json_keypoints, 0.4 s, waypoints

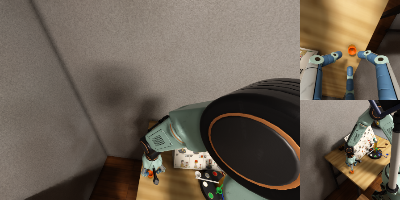R 291 240 97, -1 -1 -100, 23 97 -2, 46, tips 0 -31 147, 26 15 147, -27 16 146. Base. Camera 58 221 733, 79 10 -61, 12 -99 0
{"arm": {"points": [291.9, 241.4, 216.5, 283.0, 207.6, 97.1, 298.0, 271.5, 95.9], "thumb": [0.0, -31.1, 146.5], "index": [26.2, 15.3, 146.6], "middle": [-26.9, 15.5, 146.4]}, "base": [0.0, 0.0, 0.000]}

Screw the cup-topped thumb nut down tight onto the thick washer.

{"arm": {"points": [290.9, 248.7, 157.3, 287.5, 214.8, 37.6, 292.8, 280.5, 37.0], "thumb": [0.0, -31.4, 146.5], "index": [26.9, 15.6, 146.7], "middle": [-26.6, 15.8, 146.7]}, "base": [0.1, 0.0, 0.000]}
